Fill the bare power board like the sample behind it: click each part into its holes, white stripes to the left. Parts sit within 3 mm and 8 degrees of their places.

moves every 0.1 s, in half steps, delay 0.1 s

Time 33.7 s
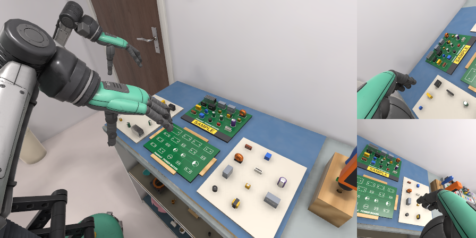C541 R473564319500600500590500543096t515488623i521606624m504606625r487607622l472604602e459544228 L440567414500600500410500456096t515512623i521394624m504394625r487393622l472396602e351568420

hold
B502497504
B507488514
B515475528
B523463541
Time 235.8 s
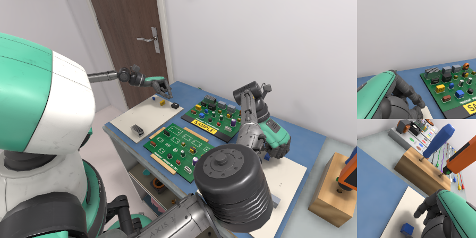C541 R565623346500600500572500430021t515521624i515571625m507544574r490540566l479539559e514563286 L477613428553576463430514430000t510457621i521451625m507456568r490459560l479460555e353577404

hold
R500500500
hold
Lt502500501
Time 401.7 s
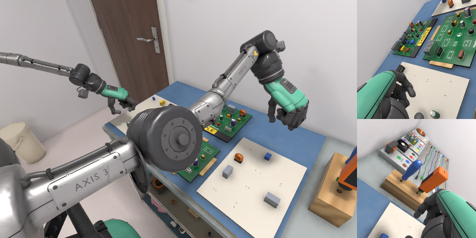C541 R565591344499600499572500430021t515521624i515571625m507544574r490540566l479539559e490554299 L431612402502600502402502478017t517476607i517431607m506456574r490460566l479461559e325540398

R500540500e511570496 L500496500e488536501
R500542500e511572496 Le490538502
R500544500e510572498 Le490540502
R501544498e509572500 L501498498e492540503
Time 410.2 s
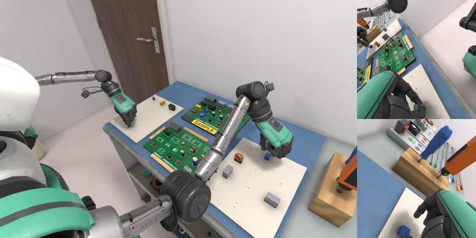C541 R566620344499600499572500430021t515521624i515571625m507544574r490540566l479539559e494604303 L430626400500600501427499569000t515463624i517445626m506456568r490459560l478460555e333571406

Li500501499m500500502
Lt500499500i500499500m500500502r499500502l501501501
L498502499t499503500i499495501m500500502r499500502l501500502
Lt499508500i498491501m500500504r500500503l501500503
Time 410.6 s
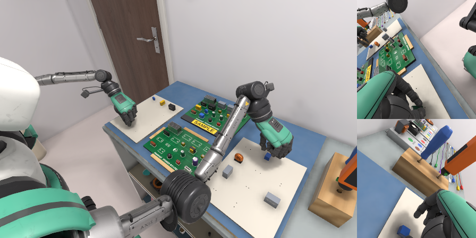C541 R566620344499600499572500430021t515521624i515571625m507544574r490540566l479539559e494604303 L430626400500600501427499569000t516463624i517445625m506456571r490459562l478461556e332572406

Lt499509500i498490500r500501503
Li499493500
hold
hold
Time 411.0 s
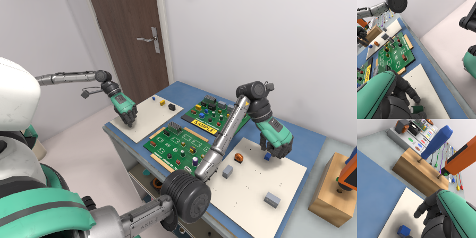C541 R566620344499600499572500430021t515521624i515571625m507544574r490540566l479539559e494604303 L430627400500600501427499569010t515471624i515436625m507456574r490460566l479461559e332572406

hold
hold
hold
hold
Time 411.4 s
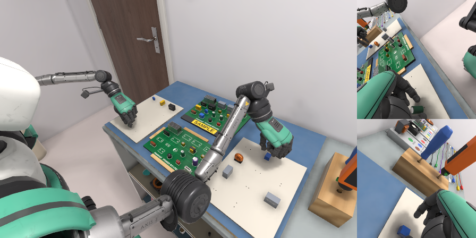C541 R566620344499600499572500430021t515521624i515571625m507544574r490540566l479539559e494604303 L430626400500600501427499569011t515472624i515435626m507456574r490460566l479461559e332572406

hold
hold
hold
hold
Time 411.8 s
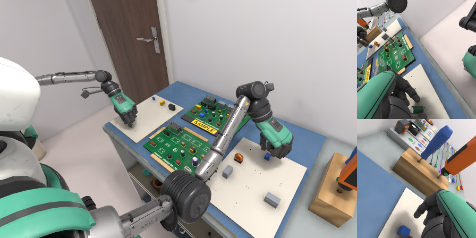C541 R566620344499600499572500430021t515521624i515571625m507544574r490540566l479539559e494604303 L430626400500600501427499569011t515472624i515435626m507456574r490460566l479461559e332572406

hold
hold
L503498504492500507500t500502500i500497500
L505500507484500514500
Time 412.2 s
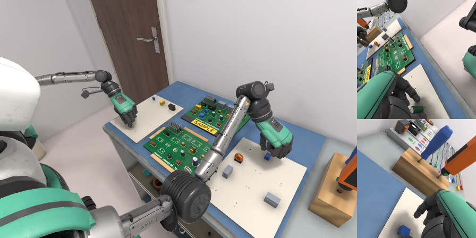C541 R565620344499600499572500430021t515521624i515571625m507544574r490540566l479539559e494604303 L430626400498600499427499569011t515472624i515435626m507456574r490460566l479461559e333572406

L508500511477500520500
L510500512472500524500e552496517
L510498512470498528500e561496517
L510500512473498527500e560500514
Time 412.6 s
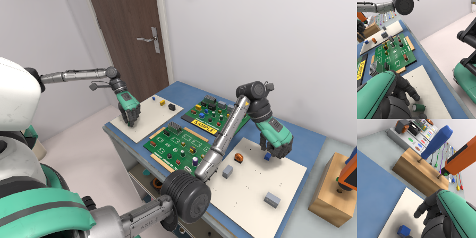C541 R566621344499600499572500430021t515521624i515571625m507544574r490540566l479539559e494604303 L431626402482596480427501568014t515474624i515433626m507456574r490460566l479461559e344571410

L507502508478500522500
L504502506483500516500
L503498504491500509500
hold
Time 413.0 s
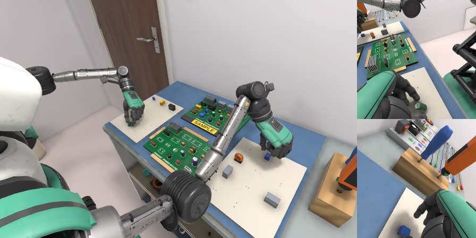C541 R566621344499600499572500430021t515521624i515571625m507544574r490540566l479539559e494604303 L432626403471590468427500568014t515474624i515433626m507456574r490460566l479461559e352572411

hold
R498500499 L498500499
hold
hold
L499500497
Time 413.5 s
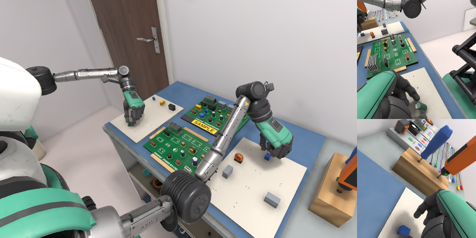C541 R565621344499600499572500430021t515521624i515571625m507544574r490540566l479539559e494604303 L432626403471590468427500568014t515474624i515433626m507456574r490460566l479461559e352572411

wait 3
Lt501497500i502501499
hold
L498500499t501498500i502501500
hold
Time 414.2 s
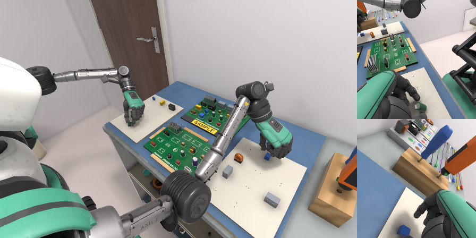C541 R565621344499600499572500430021t515521624i515571625m507544574r490540566l479539559e494604303 L431626402471590468427500568011t515471624i517434625m506456574r490460566l479461559e352572411

Li501500500
L500500500i502500500
hold
hold
Li502500500
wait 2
Lt505501500
hold
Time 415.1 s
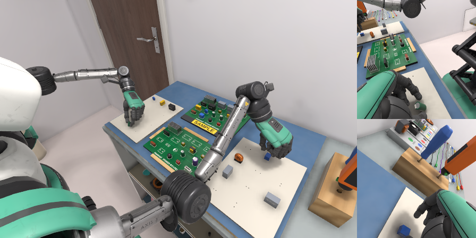C541 R565621344499600499572500430021t515521624i515571625m507544574r490540566l479539559e494604303 L431627402471590468427500568011t516471624i521434625m506456574r490460566l479461559e352572411

Lt505501500
hold
hold
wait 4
L504500502
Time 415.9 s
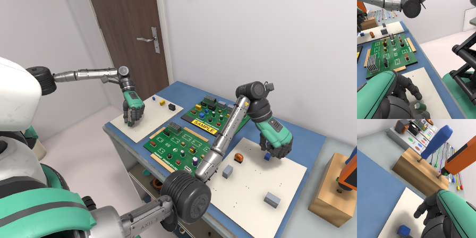C541 R565621344499600499572500430021t515521624i515571625m507544574r490540566l479539559e494604303 L431627402471590468427500568012t521472624i521434625m506456574r490460566l479461559e352572411

L504502504
L504502504
hold
hold
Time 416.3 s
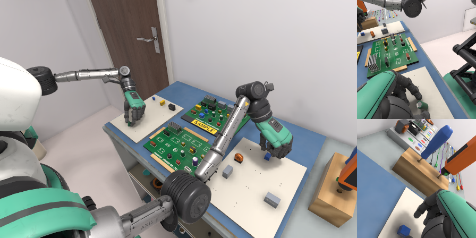C541 R565621344499600499572500430021t515521624i515571625m507544574r490540566l479539559e494604303 L432627403471590468427500568012t521472624i521434625m506456574r490460566l479461559e353573411

hold
Lt500496501i501503500
hold
Lt500495500i500503500
Lt500494500i499503500
hold
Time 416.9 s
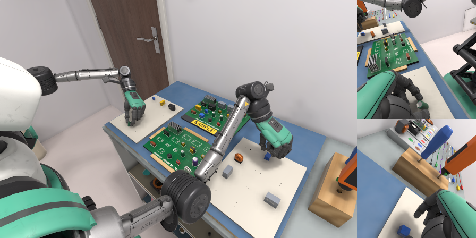C541 R565621344499600499572500430021t515521624i515571625m507544574r490540566l479539559e494604303 L432627403471590468427500568006t521468625i522437625m506456574r490460566l479461559e353573411

Lt500497500i500503500
Li500503500
hold
Li500503500
